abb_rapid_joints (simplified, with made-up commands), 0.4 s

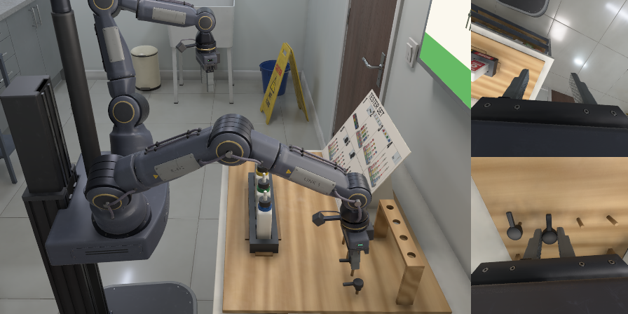R joints 3 61 -17 50 -5 59 -4, 668 -322 68, 13 -2 -99, 9 100 0, 24. L joints -9 -8 -15 109 -22 78 12, 320 328 295, 0 0 -100, -23 97 0, 67. Torso joints 539. Base. Camera 292 -1119 907, 7 84 -53, 100 -9 0
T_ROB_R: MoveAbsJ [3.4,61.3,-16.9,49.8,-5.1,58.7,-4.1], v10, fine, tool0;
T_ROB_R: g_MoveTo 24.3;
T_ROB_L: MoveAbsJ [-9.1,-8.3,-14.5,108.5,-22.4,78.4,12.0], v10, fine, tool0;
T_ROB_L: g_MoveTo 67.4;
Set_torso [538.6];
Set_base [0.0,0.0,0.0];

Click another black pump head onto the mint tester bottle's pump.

T_ROB_R: MoveAbsJ [-3.3,51.7,-18.1,57.9,-6.4,63.2,-0.4], v300, fine, tool0;
T_ROB_R: g_MoveTo 11.3;
